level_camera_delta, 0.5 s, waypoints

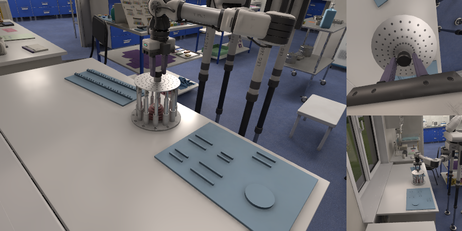R -33 327 818, 0 100 -1, 77 0 64, 39. Base. Camera 529, 4 53 85, 100 -7 0

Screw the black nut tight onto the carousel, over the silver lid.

R501501502499373502500 B500500500
